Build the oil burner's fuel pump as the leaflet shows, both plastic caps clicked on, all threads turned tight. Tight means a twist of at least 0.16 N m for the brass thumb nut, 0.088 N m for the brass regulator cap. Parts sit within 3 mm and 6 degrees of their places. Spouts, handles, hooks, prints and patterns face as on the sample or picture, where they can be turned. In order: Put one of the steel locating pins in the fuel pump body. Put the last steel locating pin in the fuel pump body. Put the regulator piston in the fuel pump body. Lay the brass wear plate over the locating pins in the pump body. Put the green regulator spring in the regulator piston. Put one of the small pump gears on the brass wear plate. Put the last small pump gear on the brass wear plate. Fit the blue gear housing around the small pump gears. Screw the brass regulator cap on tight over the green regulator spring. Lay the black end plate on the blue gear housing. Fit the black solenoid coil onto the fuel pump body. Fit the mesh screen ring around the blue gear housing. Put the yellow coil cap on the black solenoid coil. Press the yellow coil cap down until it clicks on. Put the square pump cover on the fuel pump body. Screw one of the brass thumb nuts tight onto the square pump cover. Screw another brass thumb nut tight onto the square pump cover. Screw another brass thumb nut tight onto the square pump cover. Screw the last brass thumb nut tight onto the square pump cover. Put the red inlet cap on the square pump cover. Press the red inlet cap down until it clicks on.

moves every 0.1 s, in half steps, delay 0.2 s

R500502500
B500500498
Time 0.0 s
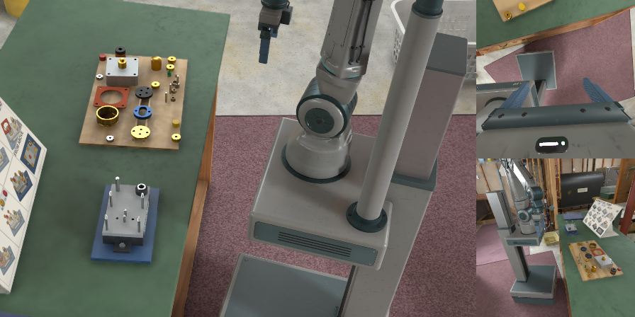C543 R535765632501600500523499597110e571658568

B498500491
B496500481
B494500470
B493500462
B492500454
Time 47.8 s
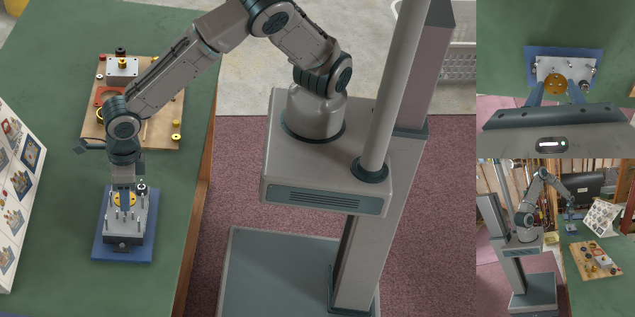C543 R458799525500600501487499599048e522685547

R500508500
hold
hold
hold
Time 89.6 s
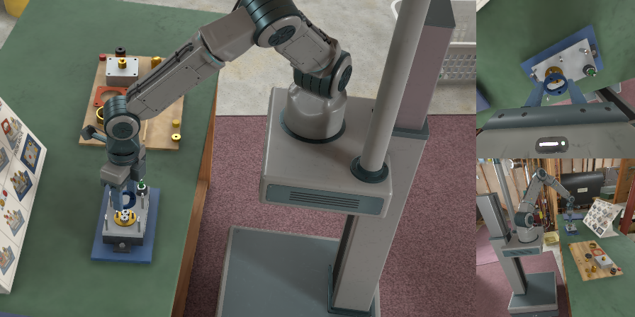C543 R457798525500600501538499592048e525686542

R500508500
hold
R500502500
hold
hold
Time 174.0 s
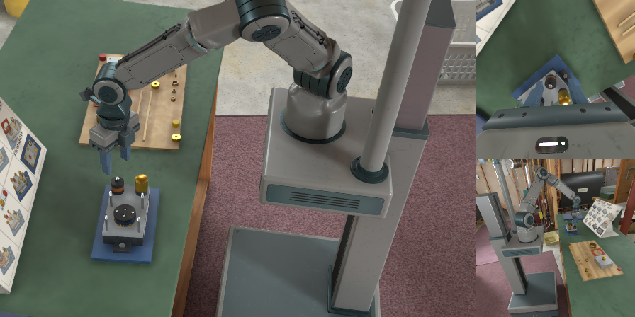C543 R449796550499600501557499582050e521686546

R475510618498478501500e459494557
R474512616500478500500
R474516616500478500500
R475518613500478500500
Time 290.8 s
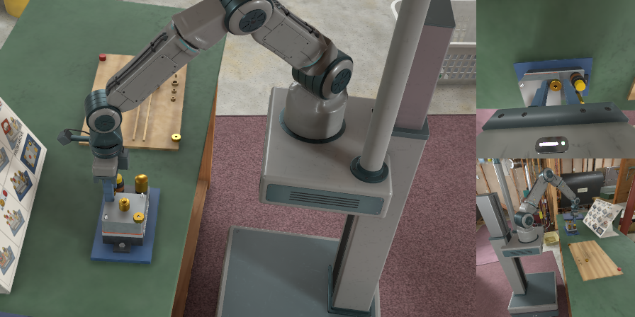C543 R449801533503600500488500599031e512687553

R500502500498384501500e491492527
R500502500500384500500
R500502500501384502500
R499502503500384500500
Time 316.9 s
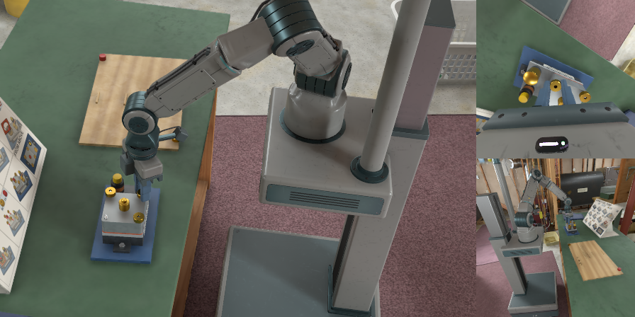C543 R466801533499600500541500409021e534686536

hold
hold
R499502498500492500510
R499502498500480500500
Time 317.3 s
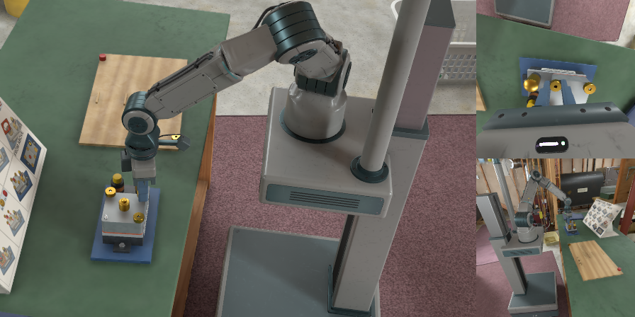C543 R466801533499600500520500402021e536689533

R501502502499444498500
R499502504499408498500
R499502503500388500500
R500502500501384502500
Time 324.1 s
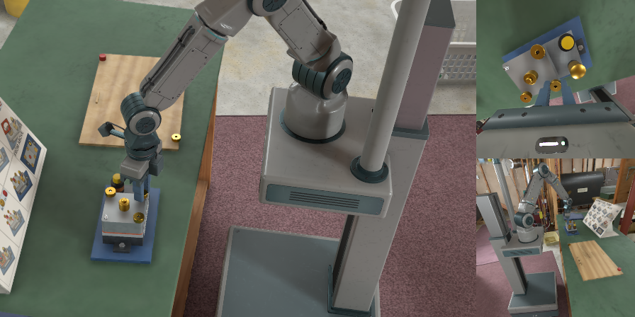C543 R466801533500600500543500590021e521678557

R500502500499618498500
R500502500499618498500
R500502500501618497500
R500502500501618497500
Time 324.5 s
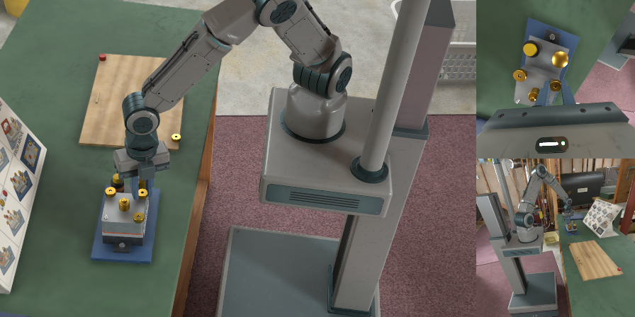C543 R466801533500600500596500529021e525680551

R499502498499618498500
R499502498499618498500e528518460
R499502498499618498500
R499502498499616498500
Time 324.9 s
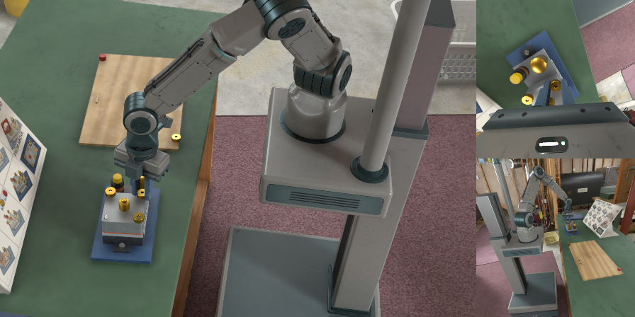C543 R466801533500600500586500449021e530682544

R499502498499610498500
R499502498499572498500
hold
hold
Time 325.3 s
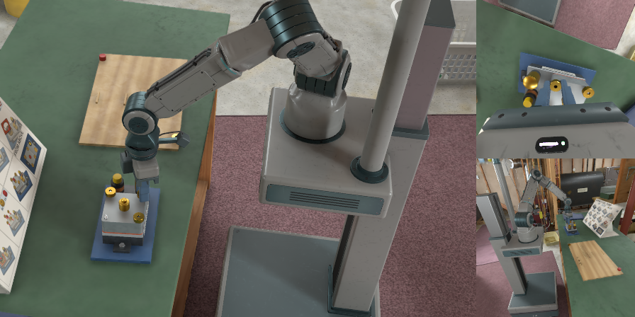C543 R466801533499600500525500403021e535687535

hold
R499502498500494500510
R499502498500482500500
R500502500499446498500
R499502503499410498500
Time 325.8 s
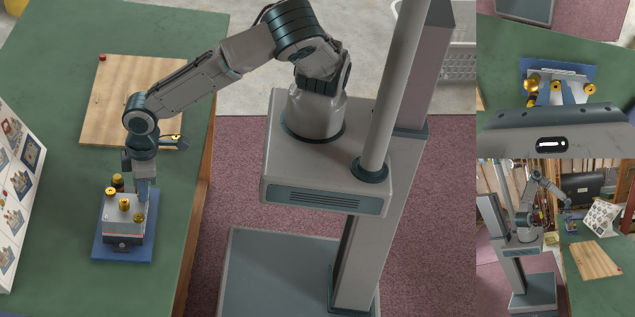C543 R466801533499600500521500402027e536688534

R499502503500390500500
R500502500501386502500
R503502501500388500500
R501502502498388501500
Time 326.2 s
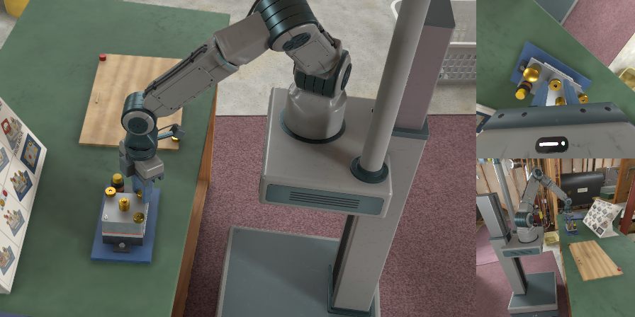C543 R466801533500600500568500426031e532685539

R500502500498388501500
R500502500500386500500
R500500500500386500500
R501502502500388500500
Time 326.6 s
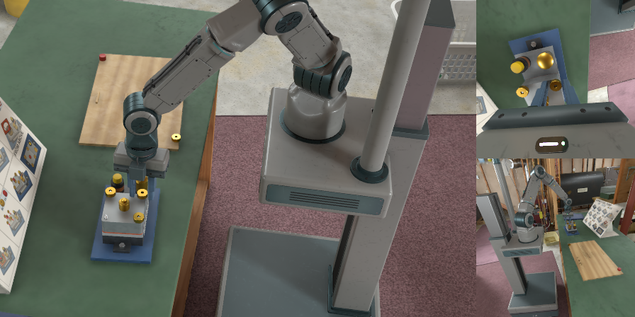C543 R466801533500600500600500496031e527681547

R501502502500388500500
R500502500500388500500
R500502500500388500500
R500502500500388500500e487492528
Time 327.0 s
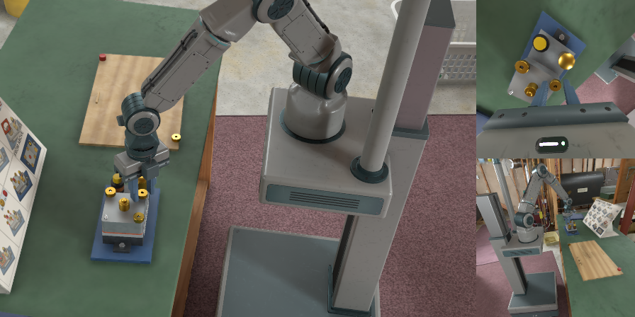C543 R466801533500600500573499569031e523679554

R500502500498388501500
R500502500498388501500
R499502503500386500500
R501502502500386500500
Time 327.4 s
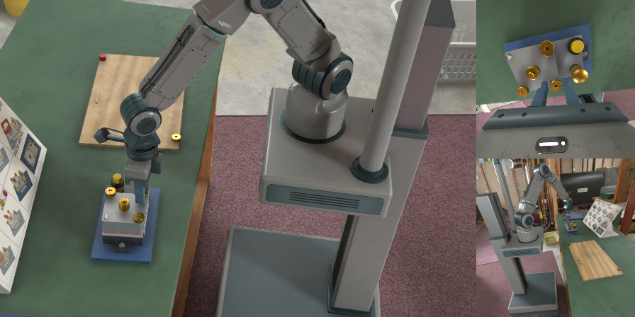C543 R466801533500600500502500600031e519678560

R500502500500388500500
R500502500500388500500
R500502500500388500500
R500502500500388500500
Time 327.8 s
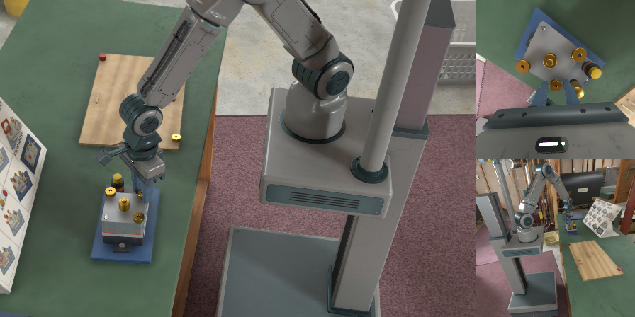C543 R466801533500600500430500572031e515678566

R501502502500388500500
R500502500498388501500
R500502500498388501500e485500529
R500502500500388500500
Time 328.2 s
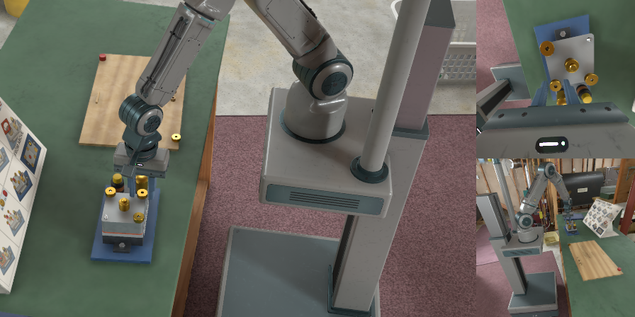C543 R466801533500600501400500501031e511678572

R503502501500386500500
R501502502500386500500
R499502503500388500500
R499502498500388500500
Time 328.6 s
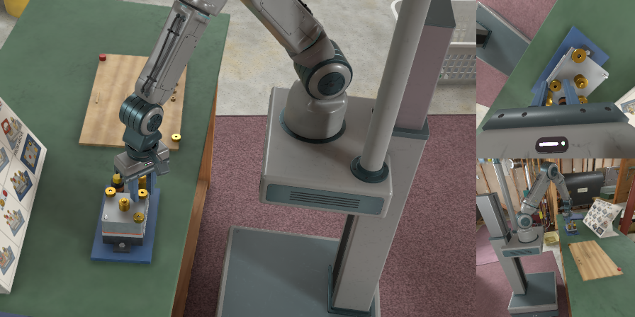C543 R466801533500600500429500429031e507679578

R500504500500388500500
R500502500498390501500
R501502502498400501500
R500502500500416500500
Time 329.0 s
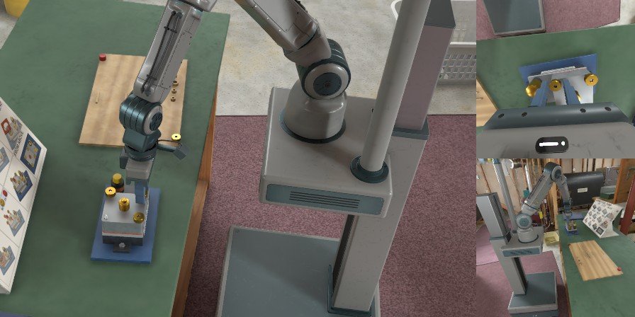C543 R466801533500600500501500400031e502682585

R500502500500438500500
R500502500500456500500
R500502500500476500500
hold
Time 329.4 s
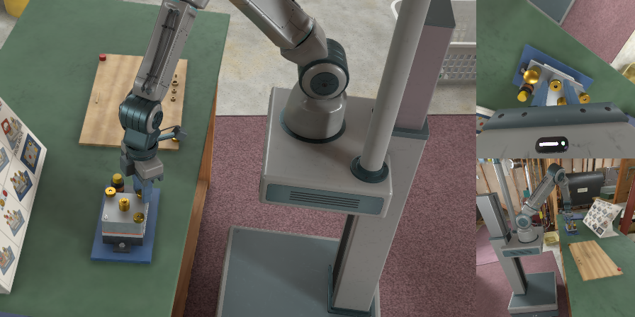C543 R466801533500600500558500418031e498685591

hold
R502502499500502500480
hold
hold
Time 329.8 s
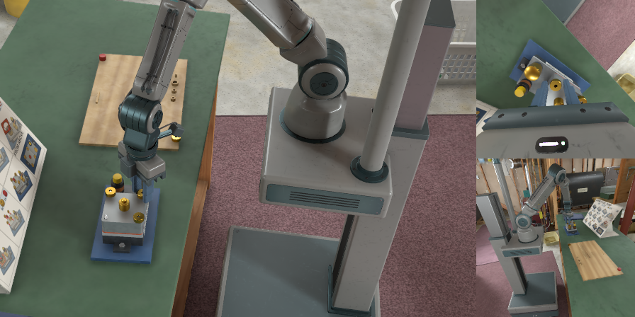C543 R466801533500600500566500425031e497686592

hold
R500502500500508500500
R500502500500544500500
R500502500500584500500
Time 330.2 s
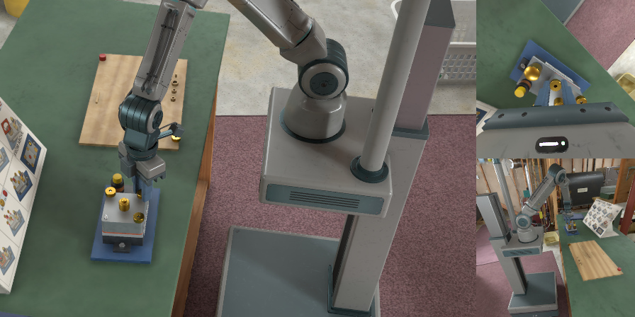C543 R466801533500600500565500424022e498685592

R500502500500608500500
R500502500500614500500
R500502500500614500500
R500502500500614500500e531482463
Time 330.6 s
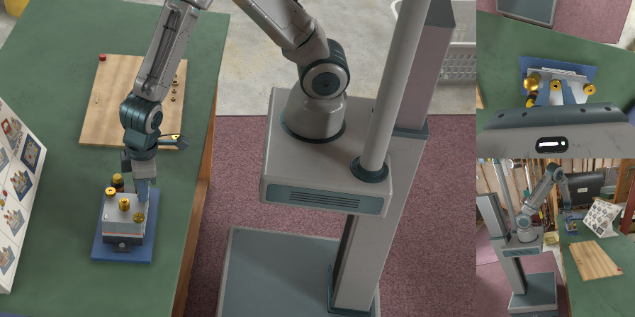C543 R466801533500600500513500401022e501683588

R500502500500614500500
R500502500500614500500
R500502500500614500500
R500502500500614500500
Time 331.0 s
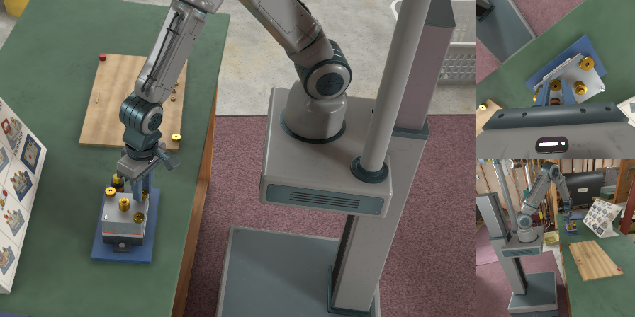C543 R466801533500600500438500422022e506680580

R500502500500614500500
R500502500500614500500
R500502500500614500500
R500502500500614500500
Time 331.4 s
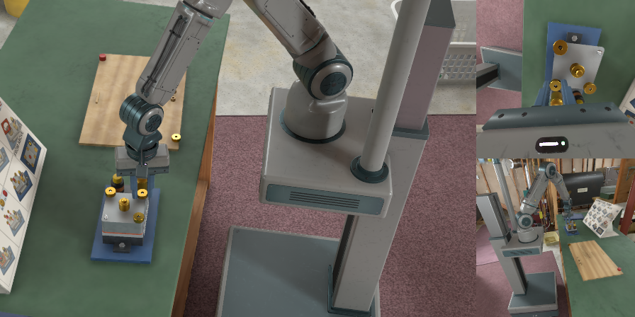C543 R466801533499600500400499491022e510678574

R500502500500614500500
R500502500499614498500
R500502500499614498500
R500502500499614498500
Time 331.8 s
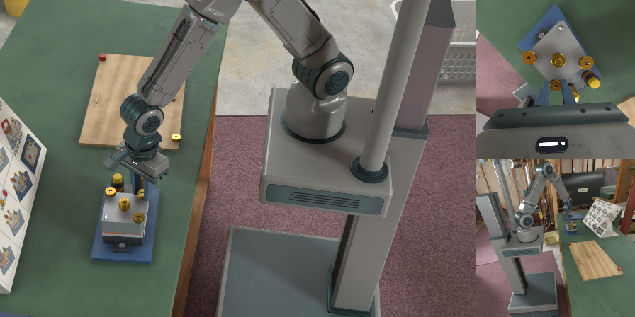C543 R466801533499600500424499565022e514678568

R500502500499614498500e526500465
R500502500499614498500
R500502500500614500500
R500502500500614500500
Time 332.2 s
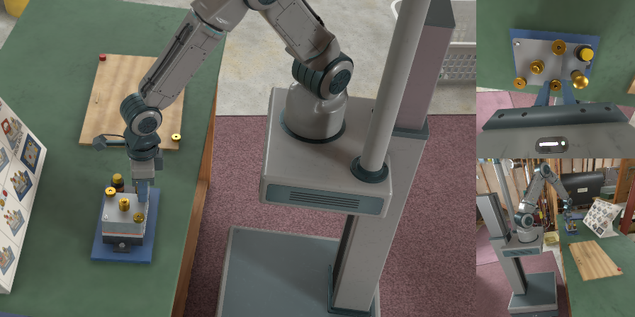C543 R466801533500600500494500600022e519678561

R500502500500614500500
R500502500500614500500
R500502500499614498500
R500502500499614498500
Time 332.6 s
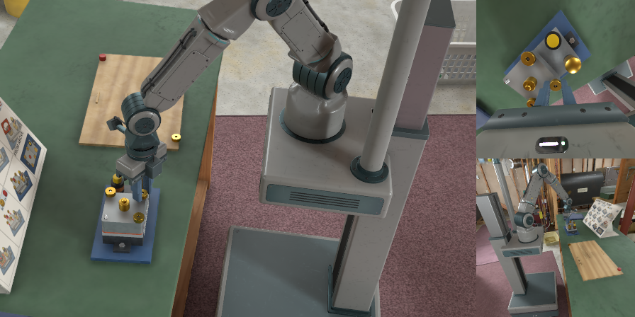C543 R466801533500600500568500574022e523679554

R500502500501612497500
R500502500501612497500
R500502500501602497500
R500502500500586500500
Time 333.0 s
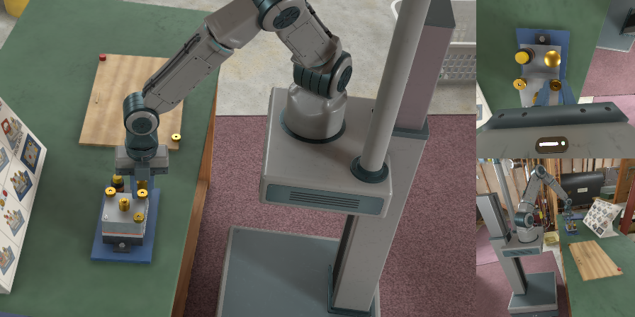C543 R466801533500600500600500504022e527681548

R500502500500564500500
R500502500500546500500
R500502500500526500500
hold
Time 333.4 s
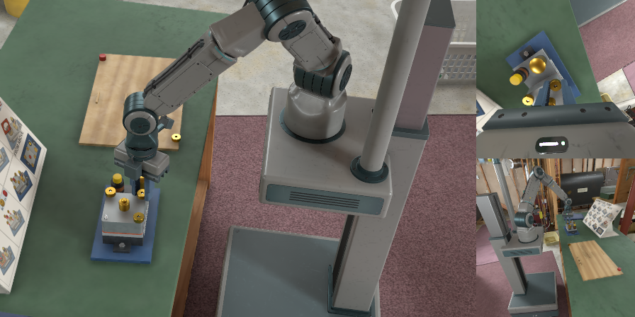C543 R466801533500600500588500452022e530683543

hold
R500502500500504500510
R500502500500502500507
R500500500
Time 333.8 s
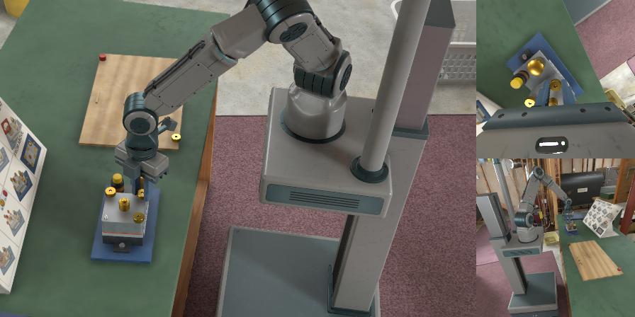C543 R466801533500600500584500446025e531683542

R500490500
R501478504
R505472519500490500500
R509474542500480500508
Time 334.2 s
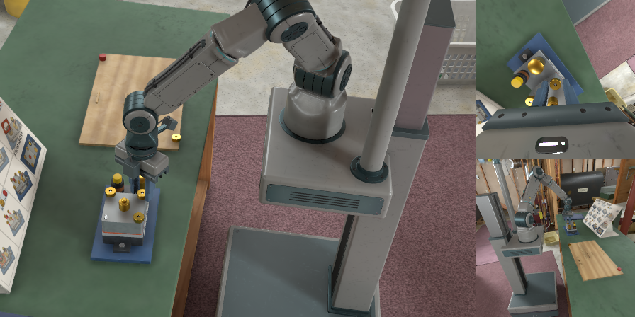C543 R466799533500600500584500446029e531683542

R514484567500470500500
R519494587500464500500
R520504595500462500500
R518510598502460499500
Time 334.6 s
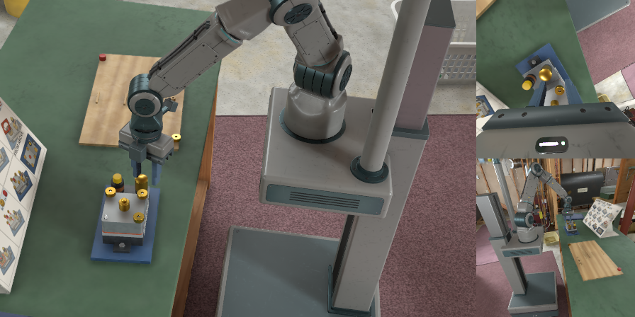C543 R468795542500600500591500459037e533678549

R520514595502460499500
R520516595500460500500
R520520597500462500500
R518522598500462500500
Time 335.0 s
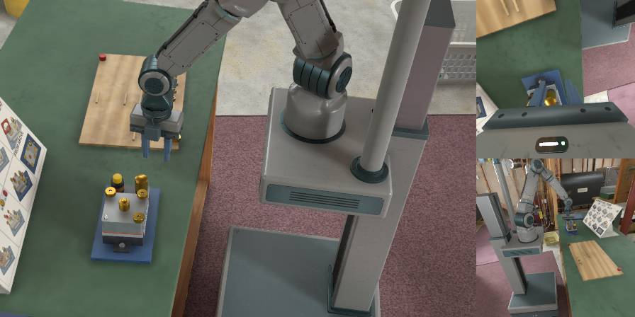C543 R472796562500600500599500486037e530672560

R519526593502460499500
R519528593502460499500
R519530593500460500500
R518532591500462500500
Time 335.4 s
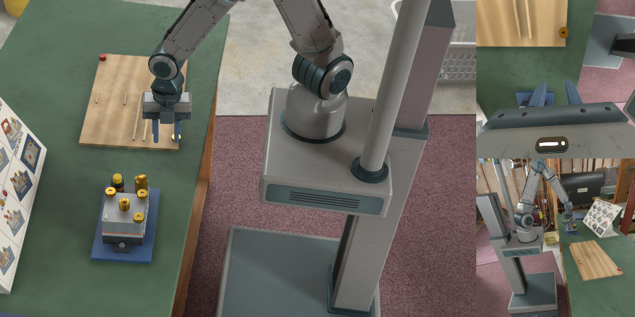C543 R476801581500600500599500513037e526670571

R516534579500464500500
R515536565502470499500
R509532543502478499500
R505526526500486500500
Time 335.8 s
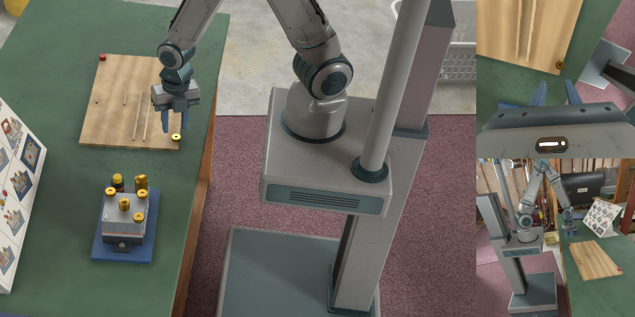C543 R480807598500600500592500539037e519671583

R502518512500492500500
R500510506500496500500
hold
R500504500
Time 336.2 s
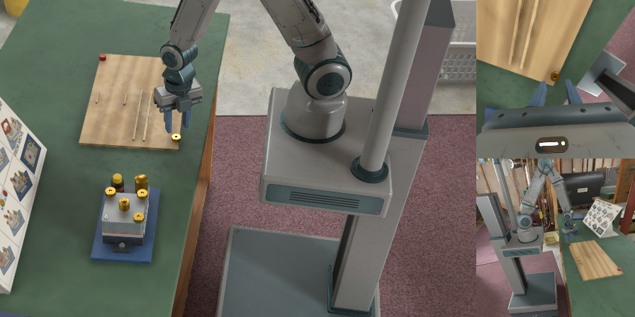C543 R481811603501600500588499547037e514673588

hold
hold
R498510501
R496522501500502500500
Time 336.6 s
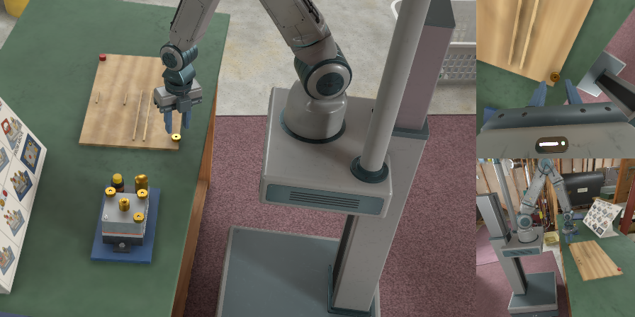C543 R481811603501600500588499547037e514673588

R496536501
R499542503500502500500
R501536502
R500526500
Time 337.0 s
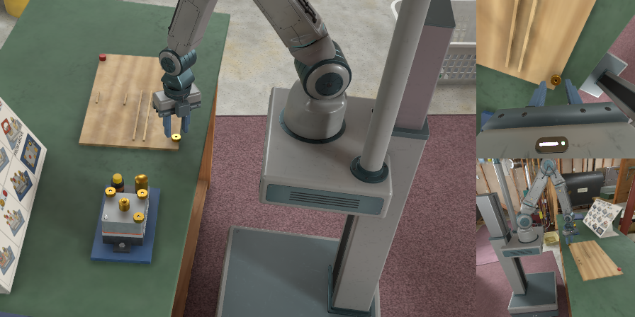C543 R480815604501600500589499547037e510675589

R500516500
hold
hold
R500502500
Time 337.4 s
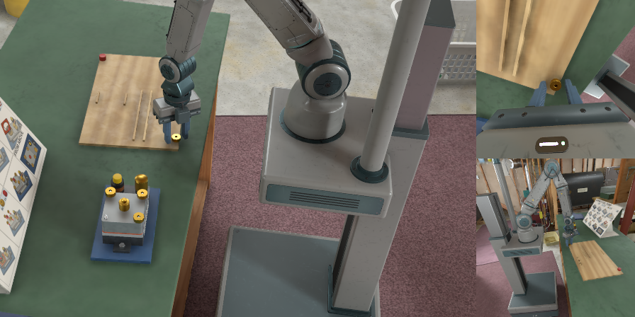C543 R480821604501600500589499546037e505679592

hold
hold
R500502500500500500463
hold
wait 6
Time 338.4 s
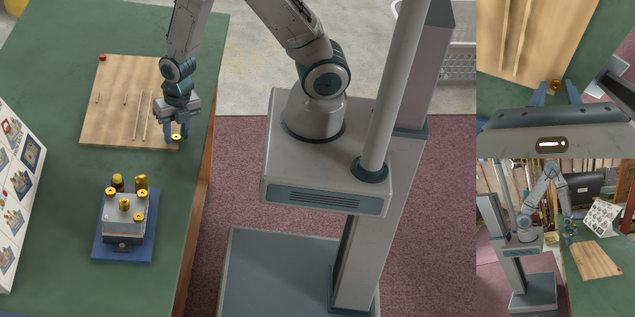C543 R480821604501600500589499546028e505679592

R500496500
R500486500
R497468492500494500500
R494450479500482500500
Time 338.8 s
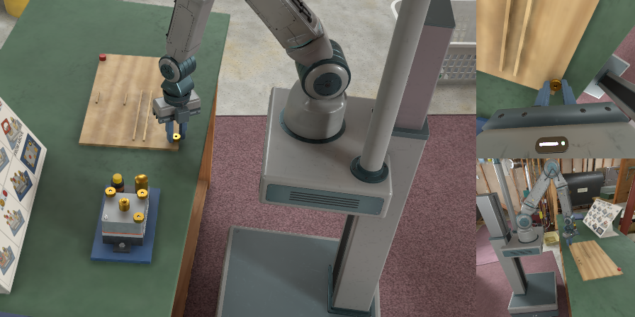C543 R480820604501600500589499546022e505679591

R487442458500472500500
R478444440500464500500
R474452429500462500500
R472458423500460500500
